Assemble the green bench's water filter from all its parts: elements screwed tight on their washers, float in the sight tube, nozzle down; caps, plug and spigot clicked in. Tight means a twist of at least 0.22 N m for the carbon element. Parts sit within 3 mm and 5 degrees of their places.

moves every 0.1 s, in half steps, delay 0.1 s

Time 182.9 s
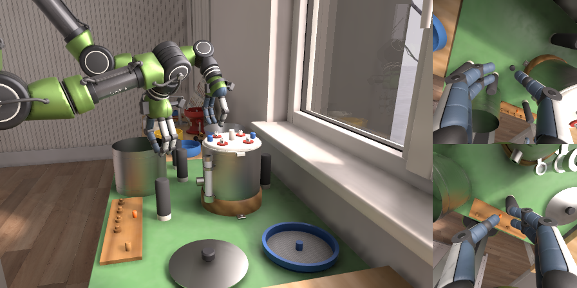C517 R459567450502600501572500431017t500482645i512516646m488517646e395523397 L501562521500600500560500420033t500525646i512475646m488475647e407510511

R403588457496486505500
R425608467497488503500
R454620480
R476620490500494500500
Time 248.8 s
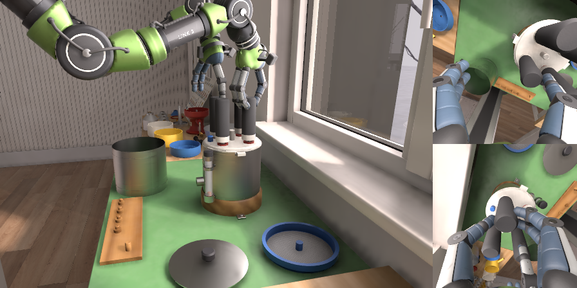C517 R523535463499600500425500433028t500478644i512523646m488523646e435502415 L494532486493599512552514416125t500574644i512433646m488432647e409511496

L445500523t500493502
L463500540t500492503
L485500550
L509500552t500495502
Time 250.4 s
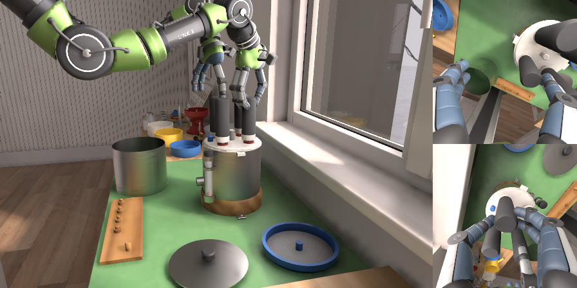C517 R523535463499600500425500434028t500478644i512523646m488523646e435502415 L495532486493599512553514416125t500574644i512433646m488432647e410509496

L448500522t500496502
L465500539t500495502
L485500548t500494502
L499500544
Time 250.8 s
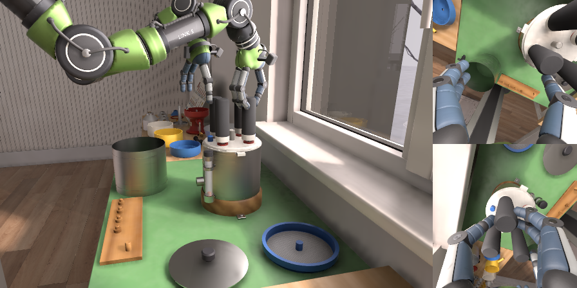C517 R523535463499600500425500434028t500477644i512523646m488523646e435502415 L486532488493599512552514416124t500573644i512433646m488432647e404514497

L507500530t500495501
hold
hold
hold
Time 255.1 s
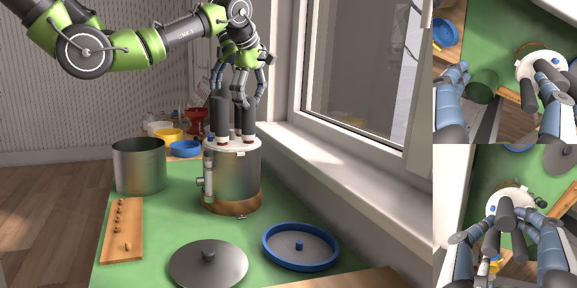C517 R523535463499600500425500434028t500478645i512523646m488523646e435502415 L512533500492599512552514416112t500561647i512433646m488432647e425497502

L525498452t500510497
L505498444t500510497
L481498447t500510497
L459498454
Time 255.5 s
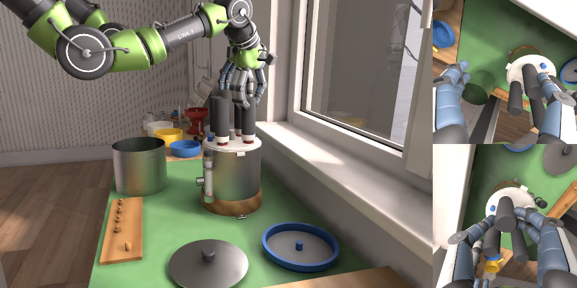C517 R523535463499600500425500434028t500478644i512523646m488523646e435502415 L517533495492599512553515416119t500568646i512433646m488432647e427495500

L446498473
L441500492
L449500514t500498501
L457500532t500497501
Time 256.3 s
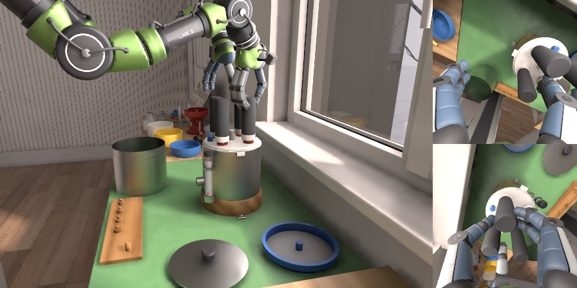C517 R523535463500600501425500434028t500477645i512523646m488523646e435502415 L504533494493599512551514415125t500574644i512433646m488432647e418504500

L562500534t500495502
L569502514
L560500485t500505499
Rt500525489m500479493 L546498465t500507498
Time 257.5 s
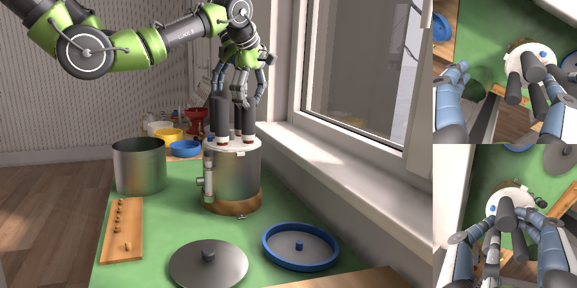C517 R523535463499600500425500433028t500478644i512523646m488524646e435502415 L508533490493599512552514416126t500575643i512433646m488432647e420502498

L477500543t500495502
L497500550t500493503
L520500552t500491503
L543500547t500491503
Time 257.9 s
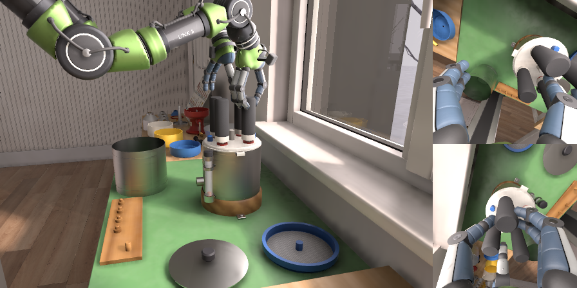C517 R523535463499600500425500434028t500478644i512523646m488524646e435502415 L504533494493599512551514415126t500575643i512433646m488432647e418504500

L563500533t500494502
L570502512t500501500
L558498484t500505499
L544496465t500507498
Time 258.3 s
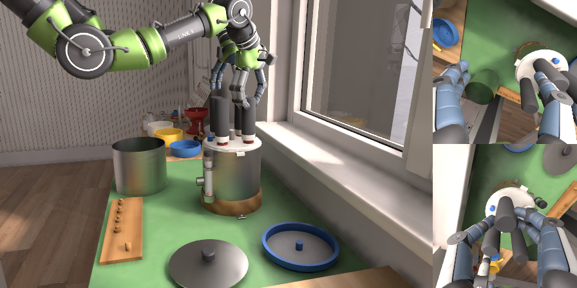C517 R523536463499600500425499434028t500478644i512523646m488523646e435502415 L511533500492599512551514415112t500561648i512433646m488432647e424499502

L523496451t500509497
L505498444t500510497
L481498447t500510497
L459498454t500507497
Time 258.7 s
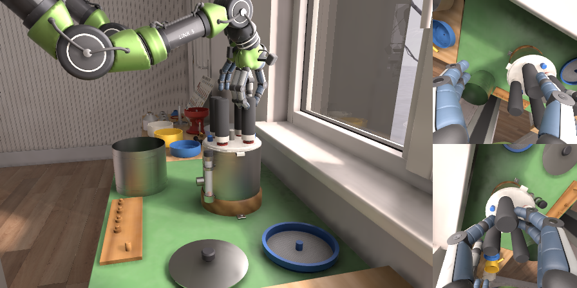C517 R523536463499600500425499434028t500478644i512523646m488524646e435502415 L517533495492599512553515416117t500566646i512433646m488432647e427495500

L446498473
L441500492
L449500514t500498501
L457500532t500497502
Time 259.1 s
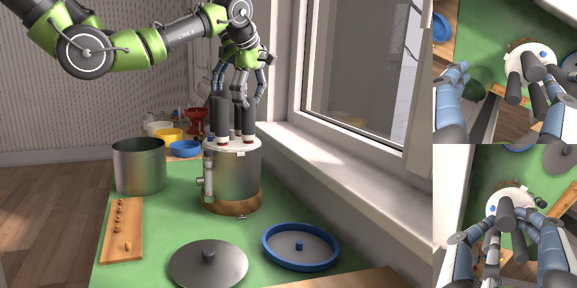C517 R523536463499600500425499433028t500478644i512523646m488523646e435502415 L509533489493599512552514416125t500575643i512433646m488432647e422501497

L477500543t500495502
L494500549t500493503
L504500542t500491503
Lt500492503
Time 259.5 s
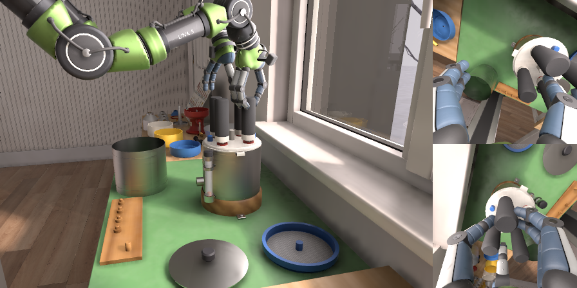C517 R523535463499600500425500434028t500478644i512523646m488523646e435502415 L504533495493599512551514415124t500573644i512433646m488432647e418504500

Lt500494502
hold
hold
Lt500502499
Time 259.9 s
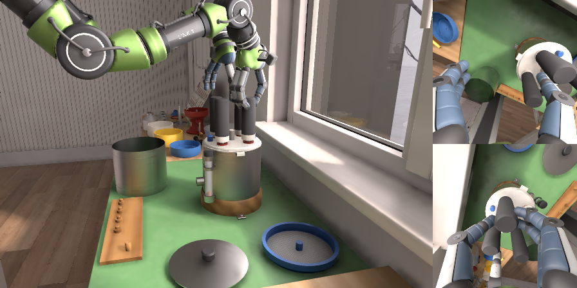C517 R523536463499600500425499434028t500478644i512523646m488523646e435502415 L505533498492599512551514415116t500565647i512433646m488432647e418503501

L509498503t500503499
L525500513t500504499
L545500518t500505499
L558500510t500507498
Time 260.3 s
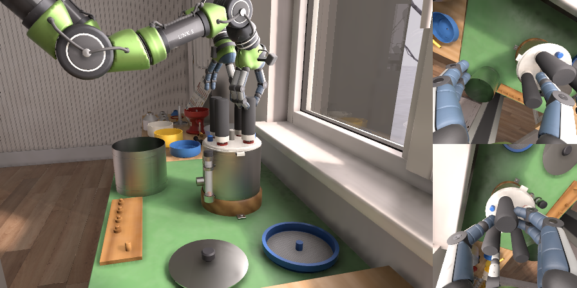C517 R523535463499600500425499434028t500478644i512523646m488523646e435502415 L506533499492599512552514416114t500563647i512433646m488432647e421502502

L560498493t500508497
L552498472t500510497
L535498455t500512496
Rt500524491 L513498445t500511496
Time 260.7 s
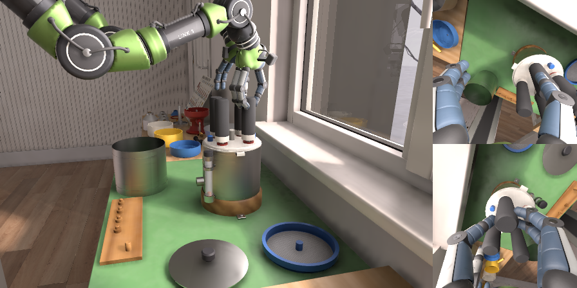C517 R523536463499600500425499434028t500478644i512523646m488523646e435502415 L514533500492599512552515416116t500565647i512433646m488432647e426496502

L489498445t500508497
L470498453t500503499
L454500469t500496501
L443500487t500495502
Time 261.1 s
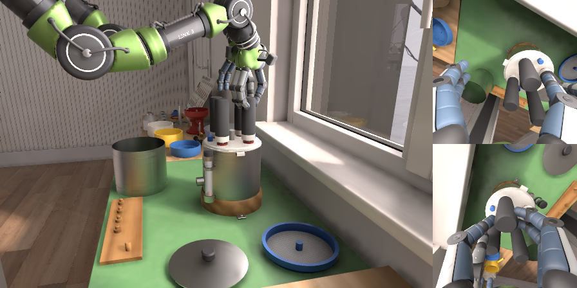C517 R523535463499600500425499434028t500478644i512523646m488523646e435502415 L514532491493599512552514416126t500575643i512433646m488432647e425498498

L444500504t500495502
L448500522t500495502
L465502539t500494502
L485502550t500494502
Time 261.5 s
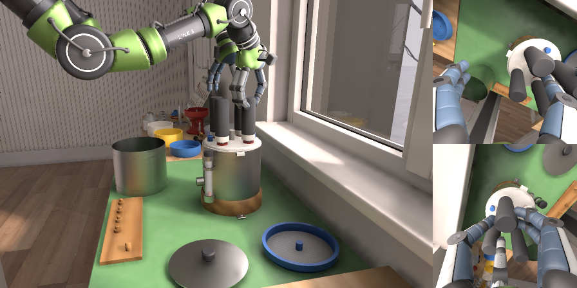C517 R523535463499600500425500434028t500478644i512523646m488523646e435502415 L506532490493599512552514416124t500573644i512433646m488432647e419503498

L509500552t500494502
L532500549t500494502
L554500538
L567502519t500501500
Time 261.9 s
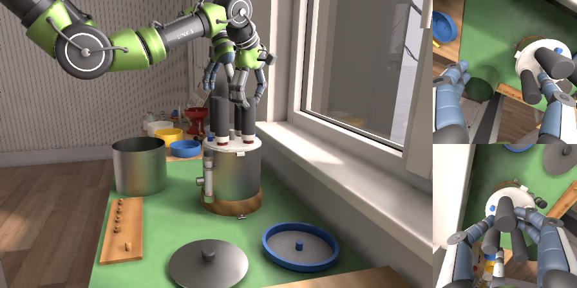C517 R523535463499600500425500434028t500477644i512522646m488523646e435502415 L505532497493599512550514415115t500564647i512433646m488432647e419503501

L563500495t500504499
L554498474t500507498
L536498458t500509497
L514498448t500510497
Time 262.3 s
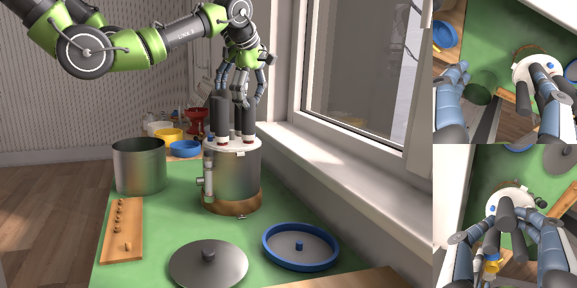C517 R523535463499600500425499434028t500478644i512523646m488523646e435502415 L515533500492599512552514416112t500562648i512433646m488432647e426496502

L491498448t500510497
L468498453t500508498
L451498466
L440500483t500501500
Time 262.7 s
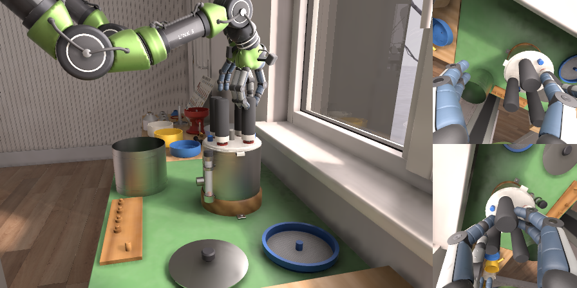C517 R523535463499600500425500434028t500478644i512523646m488523646e435502415 L514533491493599512552514416124t500573644i512433646m488432647e425498498

L440500502t500497500
L448500522t500496501
L466500537t500495501
L485500548t500495502
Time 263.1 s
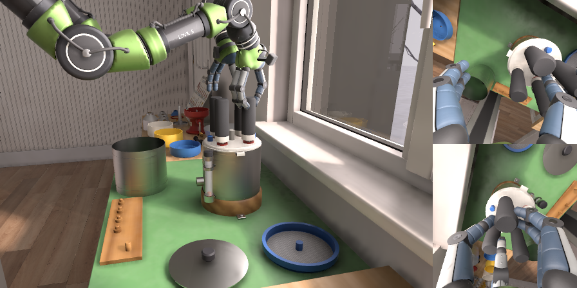C517 R523535463499600500425500434028t500478644i512523646m488523646e435502415 L506533490493599512552514416124t500573644i512433646m488432647e419503498

L503500552t500495502
L514500556t500495502
L519500549
Lt500495501
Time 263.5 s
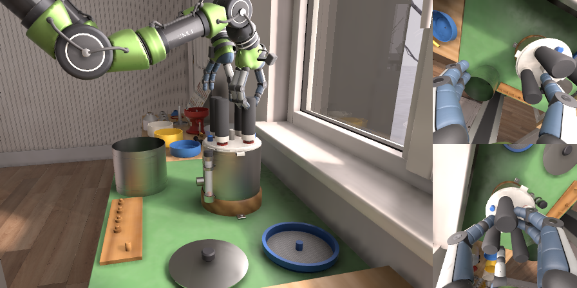C517 R523535463499600501425500434028t500477644i512523646m488523646e435502415 L504533497492599512550514415122t500571645i512433646m488432647e418504501

L507500515t500501500
hold
hold
hold
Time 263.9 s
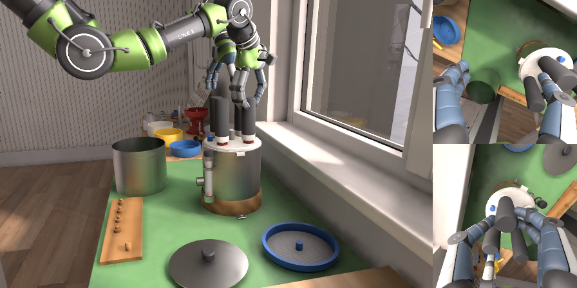C517 R523535463499600500425500434028t500478644i512523646m488523646e435502415 L506533502492599512552514416119t500568646i512433646m488432647e419503503

R496506499t500518494i500484495m500483495 Lt500497499i500505500m500504500
R496498499t500506499i500494499m500494499 Lt500496499i500506500m500505500
Rt500499500i500501500m500501500 Lt500496500m500505500
R498494499t500498500i500502500m500502500 L499496497t500495500i500505500m500505500
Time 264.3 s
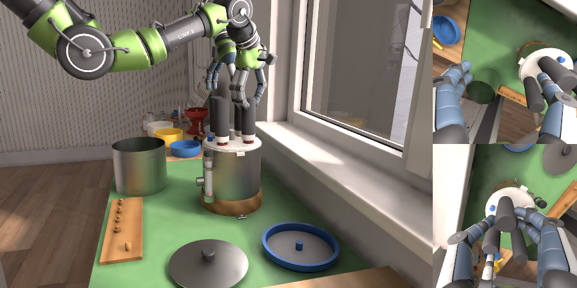C517 R523535463499600500425499434030t500477645i512524646m488524646e435502415 L506533502492599512552514416112t500565645i512438646m488436647e419503503

R496474499t500497500i500503500m500503500 L497478497t500494500i500505500m500505500
R498450495500496500500t500496500i500504500m500504500 L499458496498498499500i500506500m500505500
R496440475497480501500t500486500i500512500m500512500 L510450478497484497500t500495500i500506500m500505500
R494446449494460504500t500479500i500520500m500519500 L524460455494468494500t500495500i500506500m500505500
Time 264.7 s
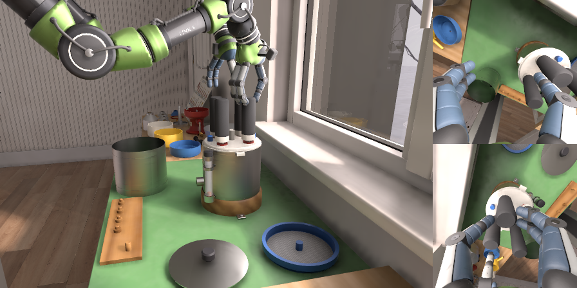C517 R523531463499600500426499433038t500473645i512528646m488528646e435502416 L506529501493599512553514416100t500559645i512444646m488442647e420502503

R494464421490440505500t500474501i500525500m500525500 L542478428491450490500t500495500i500506500m500505500
R495476405487426506500t500475501i500526500m500526500 L555496409489438488500t500495500i500506500m500505500
R495484401487422506500t500480501i500524500m500524500 L557508403490434486500t500495500i500506500m500505500
R494486407487426506500t500485500 L553516410490440486500t500495500i500506500m500505500
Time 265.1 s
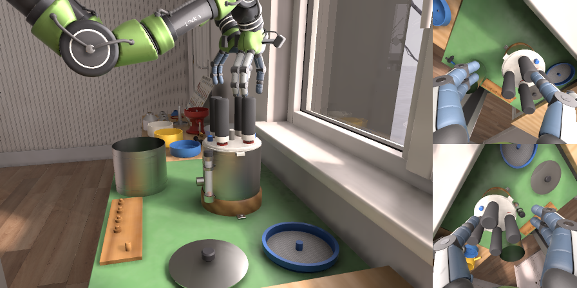C517 R522525451497600493451493413097t500443646i512556647m488557647e439500412 L513526491495600505574507433087t500553645i512451646m488448646e422500499

R494490426490440505500t500491499 L537530437491456488500t500495500i500506500m500505500
R494492445492456504500 L521544465t500495500i500506500m500505500
R496496469495474502500 L507552487t500495500i500505500m500505500
L501548498498496499500t500495500i500505500m500505500
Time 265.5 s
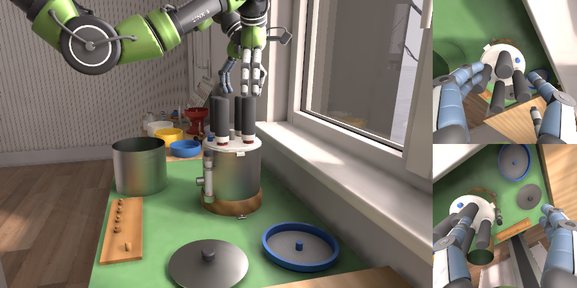C517 R522524439498599487482487402119t500431645i512568647m488568647e442499407 L520531481499600500588501452075t500547645i512458646m488453646e422500494

R497498497 L497534501t500495500i500505500m500505500
R496498499499498502500 Lt500495500i500505500m500505500
Lt500495500i500505500m500505500
Lt500495500i500505500m500505500
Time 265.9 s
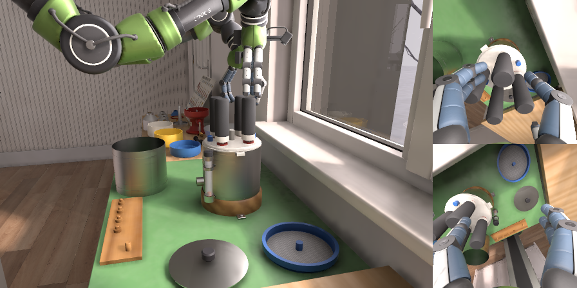C517 R522524438498599486486486402120t500431645i512568647m488568647e443498406 L520537481499600500588501453062t500541645i512464646m488460646e421502494

Lt500495500i500505500m500505500
L498498499t500495500i500505500m500505500
Lt500495500i500505500m500505500
Lt500495500i500505500m500505500
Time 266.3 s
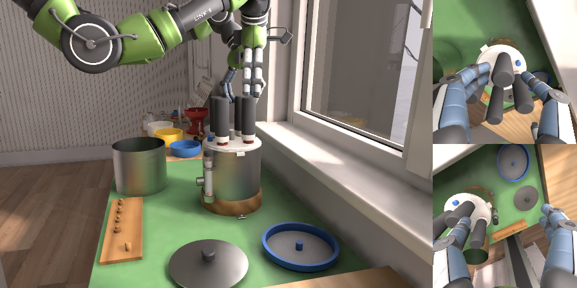C517 R522524437498599486486486402120t500431645i512568647m488568647e443498406 L520537481499600500588501453052t500536645i512469646m488465646e421502494

Lt500495500i500505500m500505500
Lt500495500i500505500m500505500
Lt500495500i500505500m500505500
Lt500495500i500501500m500505500
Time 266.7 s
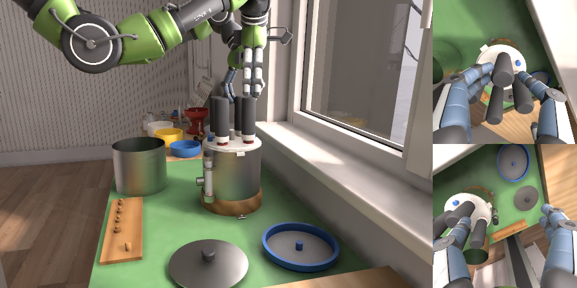C517 R522524438498599486486486402120t500431645i512568647m488568647e443498406 L520537480499600500588501453041t500530645i512474647m488470647e421502494

Lt500495500i500499500m500505500
Lt500495500i500499500m500505500
Lt500495500m500501500
Lt500495500m500499500
Lt500496499i500504499m500505499
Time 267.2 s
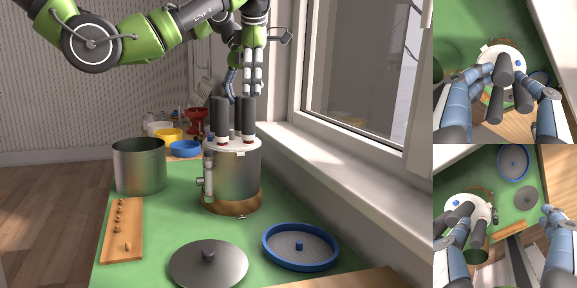C517 R522524438498599486486486402120t500431645i512568647m488568647e443498406 L520537480499600500588501453033t500523646i512473647m488473647e421502494

Lt500487495i500512497m500514496
Lt500482493i500516496m500518495
Lt500483493
Lt500483493m500517495
Li500514496
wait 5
L496496501
hold
hold
L496494501
hold
hold
L496496501t500480492i500516495m500518494
R499508502 L496500501
R503528503 L496506501t500482493i500514496m500516495
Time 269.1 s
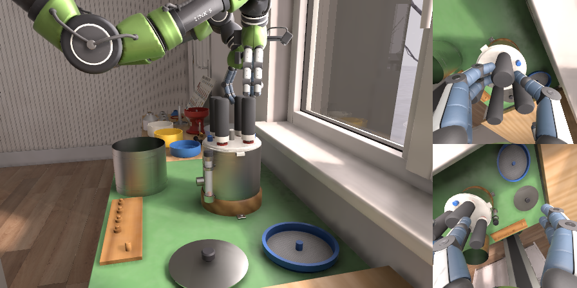C517 R522524438498599486486486402120t500431645i512568647m488568647e443498406 L520537481499600500588501453029t500521645i512476646m488475646e420502494

R506544506 L496510501
R504550506
R490540509 Lt500480492i500516495m500518494
R467524516 Lt500477490i500518494m500520493
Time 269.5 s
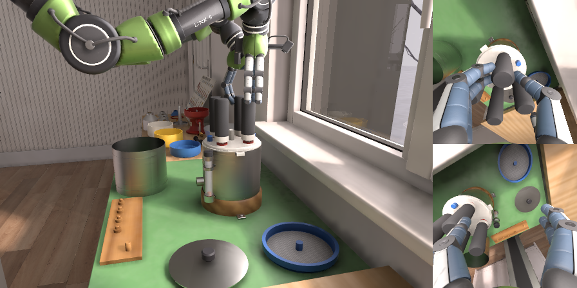C517 R523530438498599486486486402120t500431645i512568647m488568647e442499406 L520537481499600500588500453029t500521645i512476646m488475646e420502494

R450510527 Lt500475489i500520494m500522493
R445502536
R456500546500500500500
R475500555t500494499
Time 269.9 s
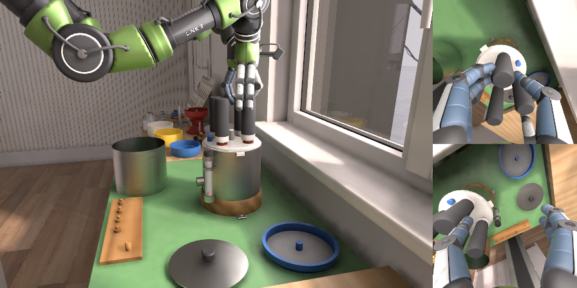C517 R517532441498599486485486402115t500436647i512568647m488568647e437502407 L520537481499600500588501453028t500521645i512476646m488475646e420502494

R497498556t500492498
R521498550t500491498
R539496535
R552496516501502498500t500494498
